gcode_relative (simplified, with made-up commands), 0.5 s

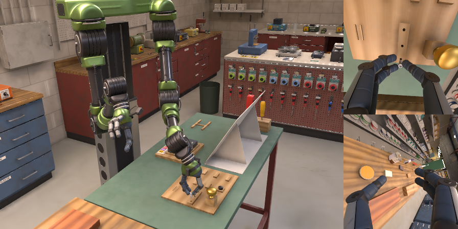R 500 -397 1259, 69 -62 -38, 0 -52 85, 60, tips 0 -39 145, 12 38 146, -12 38 146. L 568 -103 927, 0 0 -100, 97 26 0, 9, tips 0 11 145, 12 -17 147, -12 -12 146. Base. Camera 1337 -963 1760, -66 65 -38, 71 71 -3

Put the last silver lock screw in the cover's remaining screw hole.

T1 G91 G1 X0.0 Y0.0 Z0.0 A0.0 B0.0 C0.0 S60.5
T2 G91 G1 X-72.5 Y66.2 Z17.0 A-1.0 B0.0 C8.0 S7.4
